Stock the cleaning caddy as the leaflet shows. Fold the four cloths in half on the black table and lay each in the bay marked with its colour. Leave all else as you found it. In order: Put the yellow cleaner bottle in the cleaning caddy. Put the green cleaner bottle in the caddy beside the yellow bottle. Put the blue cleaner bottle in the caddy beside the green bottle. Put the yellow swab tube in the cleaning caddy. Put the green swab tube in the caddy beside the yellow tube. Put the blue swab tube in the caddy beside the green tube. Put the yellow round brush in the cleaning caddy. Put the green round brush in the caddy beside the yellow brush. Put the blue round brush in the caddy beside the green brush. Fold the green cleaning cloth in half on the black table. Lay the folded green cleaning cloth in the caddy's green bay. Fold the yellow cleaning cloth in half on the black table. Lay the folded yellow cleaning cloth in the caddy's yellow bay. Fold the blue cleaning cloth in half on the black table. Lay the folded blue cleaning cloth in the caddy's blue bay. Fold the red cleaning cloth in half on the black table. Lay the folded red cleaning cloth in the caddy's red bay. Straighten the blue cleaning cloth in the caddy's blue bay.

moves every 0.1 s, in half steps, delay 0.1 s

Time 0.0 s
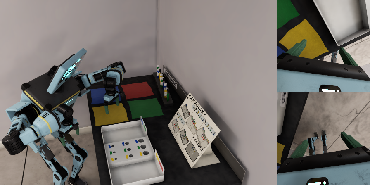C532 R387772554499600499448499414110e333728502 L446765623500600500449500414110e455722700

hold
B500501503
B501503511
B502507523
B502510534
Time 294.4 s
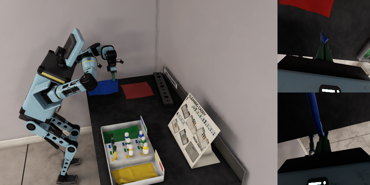C532 R398758704502599488526488404003e409715636 L442758716503599489526488404002e402717788

B503489500
B504486500
B505484500
B505482501
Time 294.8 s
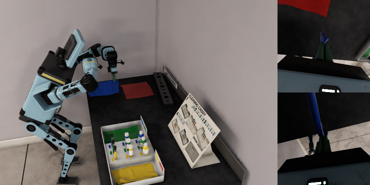C532 R400758700502599488526488404003e411715631 L443758712503599489526488404002e404717783

B506480501
B507477500
B508475500
B508473501
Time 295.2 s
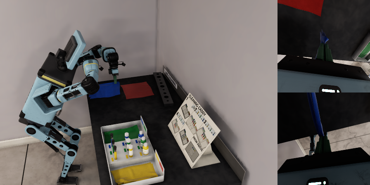C532 R403758691502599488526488404003e414715623 L447758703503599489526488404002e407717775

B509471501
B509469500
B509468500
B510466501
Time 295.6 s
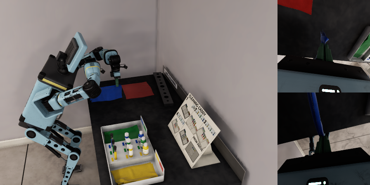C532 R408758679502599488526488404003e419715610 L451758690503599489526488404002e411717762

B511465501
B511464501
B511463501
B512462501
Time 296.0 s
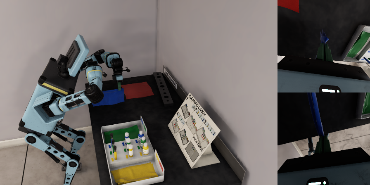C532 R413758664502599488526488404003e424715595 L457758675503599489526488404002e417717748

B512461500
B512461500
B512461501
B512461501
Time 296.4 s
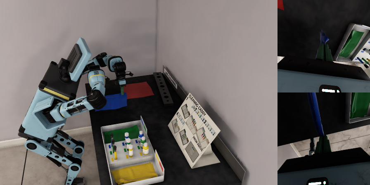C532 R420758647502599488526488404003e431715579 L463758659503599489526488404002e423717731

B511461501
L500500500 B511461501
B512461500
B512462500
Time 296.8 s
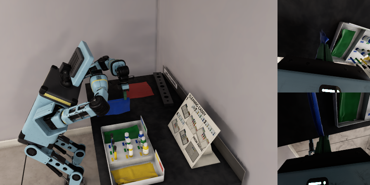C532 R425758632502599488527488404003e437715562 L469758644503599489527488404002e429717714

B511463501
B511464501
B510465501
B510467500
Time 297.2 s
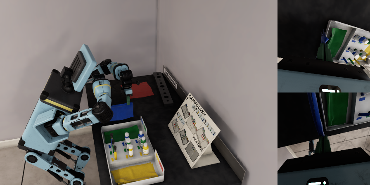C532 R432758614502599488527488404003e444715546 L475758626503599489527488404002e435717698

B510468500
B509470501
B508472501
B508474500
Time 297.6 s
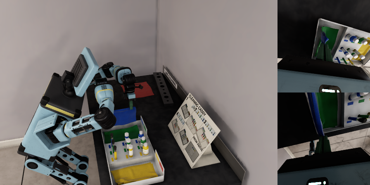C532 R437758600502599488527488404003e449715532 L481758612503599489527488404002e440717684

B508475500
B507477501
B506480501
B505483500
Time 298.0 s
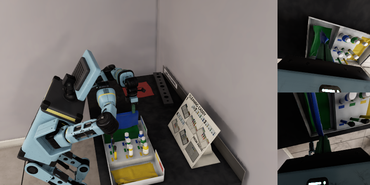C532 R442758590502599488527488405003e453715522 L485758602503599489527488404002e444717674

B504485500
B504487500
B503490500
B502493500
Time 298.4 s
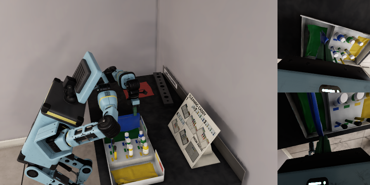C532 R444758583503599488527488405003e456715515 L487758595503599489527488404002e446717667

B502495500
hold
hold
hold
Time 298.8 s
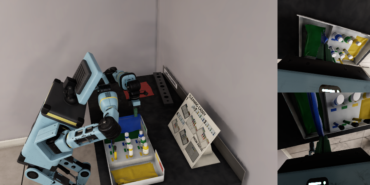C532 R445758581503599488527488405003e457715513 L488758593503599489527488404002e447717665

hold
hold
hold
hold
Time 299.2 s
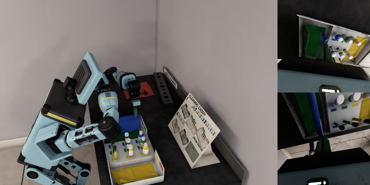C532 R445758581503599488527488405003e457715513 L488758593503599489527488404002e447717665

hold
hold
hold
hold
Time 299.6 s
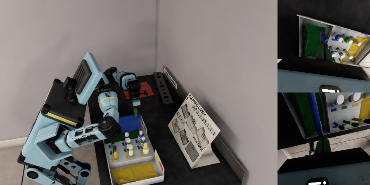C532 R445758581503599488527488405003e457715513 L488758593503599489527488404002e447717665

hold
hold
R502508492e496494492 L502506492
R502516482498500498500e494492482 L504516482498500500500
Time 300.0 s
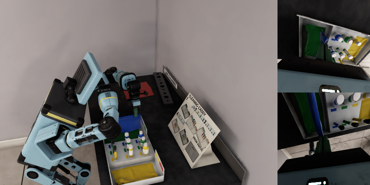C532 R445758581503599488527488405003e457715513 L488758593503599489527488404002e447717665

R504526470496502498500e492492474 L506526468496502498500
R506536464496502498500e494500470 L506532460494502498500
R508538468496502498500 L506536464
R506538474 L506538472496500498500
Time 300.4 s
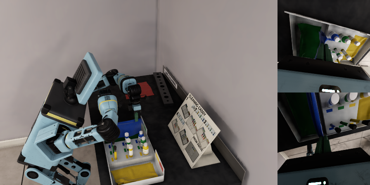C532 R446765574504599485526485405003e455714507 L489764586504599486526485405002e449720661

R504536482496500500500 L504536482496500498500
R502534490 L504534490496500500500
R500530500496500498500 L502532500496500500500
R498528508496500498500 L498530508496500498500
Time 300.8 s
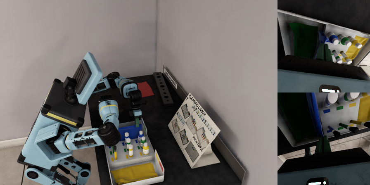C532 R447772571504599483526483405003e456718504 L490772582504599483526483405002e451725659

R494522522496500498500 L494522522496500498500
R492518532496500500500 L492518530
R490520536 L492518536496500500500
R490522536498502500500 L492520538
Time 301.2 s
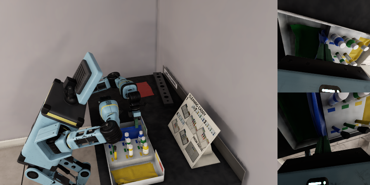C532 R445777576505598480526479406003e458720511 L489777587505598481525480405002e450728666

R490524536498500498500 L490522536498500498500
R492526536498500498500e504506546 L490526536498500498500
R490528536498500500500e502504544 L490530536
R490530536 L492532536
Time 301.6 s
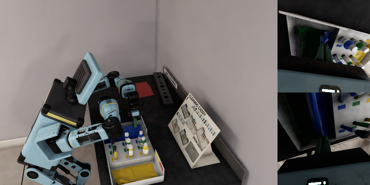C532 R443783584506597478525478406003e460722521 L487782595506598479525478406002e448731675

R492532534 L492532534e490514532
R492532530 L492532532e488510532
R492532528 L494532528e490510528
R494532526 L494532526
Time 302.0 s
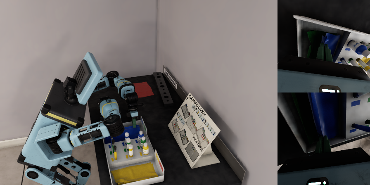C532 R441789590506597478525477406003e460724530 L485788602506598479525478406002e446734683

R494528522 L494528522
R494524520 L494524520
R496522516 L496522516
R496520512 L498520512
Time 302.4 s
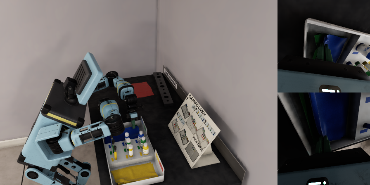C532 R440796596506597478525478406003e460728535 L483795608506598479525478406002e444737687

R498514508 L498514508
R500508504 L498508504
L500504502
hold
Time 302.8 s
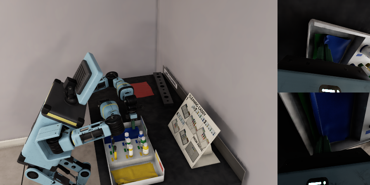C532 R440799598506597478525478406003e460730538 L483798609506598479525478406002e443739689

hold
hold
R500500500500500500525 L500500500500500500526
hold
hold
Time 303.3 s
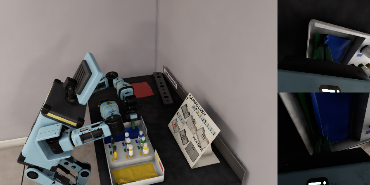C532 R440798598506597479526478406012e460730538 L483798609506598479525478406005e443739689

hold
hold
hold
R498496502 L500496500
R498492504 L500492502
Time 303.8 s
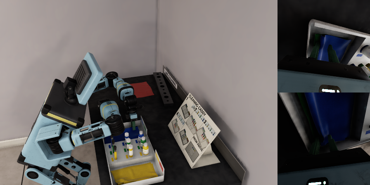C532 R440798598506597479525478406028e460730538 L483798609506598479525478406028e443739689

R498488504502500500500 L498488504
R498484504504500500500 L498484504502500502500
R500478504506500502500 L498476504506500502500
R500472504508500502500 L498470504508500502500
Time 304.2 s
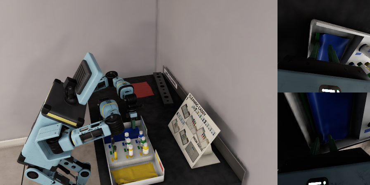C532 R439795599506598481526480405028e460729538 L483795610505598480525479405028e443738689

R498468506510500502500 L498468506510500504500
R498466506510500504500 L498468506512500504500
R498472504508500504500 L498472504510500502500
R498482502506500502500 L500480502506500502500
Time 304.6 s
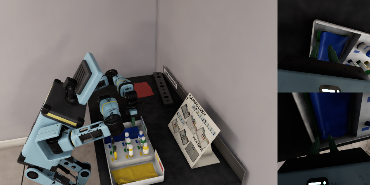C532 R439788600503599488526487404028e460727534 L482788611503599488526487404028e444733687

R500490502504500500500
L500498500
hold
hold
R498494500 L500494502502500500500
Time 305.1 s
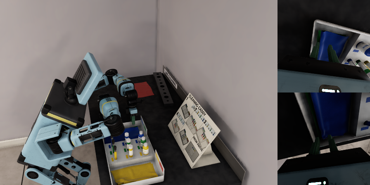C532 R439787600503599490526489404028e460726532 L482786611502599489526489404028e444732685

R498486502 L500484502
R500474502502500502500 L498470502502500500500
R500462504504500502500e496478492 L498460502504500500500e494472496
R498456502504500502500 L498454504504498500500
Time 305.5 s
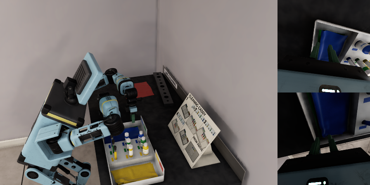C532 R439782600502600491526491404028e460725532 L482782612502600491526491404028e444730685

R498454504504500500500 L500452506506498502500
R506456508504500500500 L506458510
R514462514504500502504 L516464514504500500504
R528474520504498502500 L530474524504500500500
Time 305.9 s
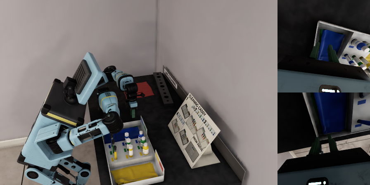C532 R439772602502600494526494404028e459720531 L483772614502600494527494404028e443724683

R540484528504498502504 L542484532504498502503
R550492534 L552494540
R556498538502498500503 L556498542502498500503
R558500540502496500500 L558498544502496500500
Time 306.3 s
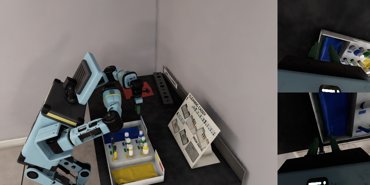C532 R449769608500600496527496404038e458721534 L493769621501600497528497404038e443723682

R558498540504496500504 L558498542504496500504
R558498538 L556500542e508498482
R558498538502498498500e490498536 L556498542502498500503
R554498536502498500500 L554496540502498500500
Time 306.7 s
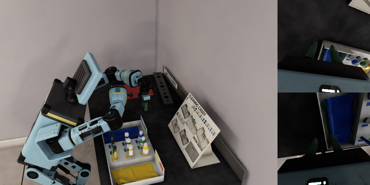C532 R462769617500600498529498404042e458723541 L506768631500600499530499405045e445724680

R546498532504498500500 L546500534502498500500
R528500518e500520520 L528502520
R508500506502500498503e504522506 L510500508
R500500500e506524504
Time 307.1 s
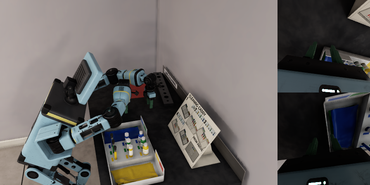C532 R470769623499600500530500405042e456725548 L514768637500600499531499405045e447725675

R506500502e502514506 L504498504
R512500508500498500500e496500510 L514498510
R512500508 L512500508502498500500
hold
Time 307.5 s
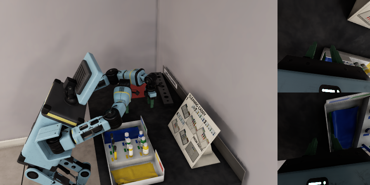C532 R471769624500600500531500405045e456728550 L515768638500600500531500405045e447725674

L500500500
hold
hold
B500501500
B500504500
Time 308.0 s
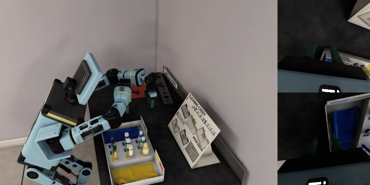C532 R471769624500600500531500405045e456727550 L516768638500600501532500405045e447725673

B500507500
B499511499
B499514499
B500517499
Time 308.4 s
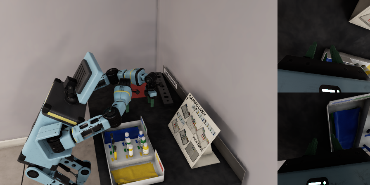C532 R471769627500600500531500405045e456727553 L515768641500600501532501405045e447725676

B500520499
B499523499
B499525499
B499527499
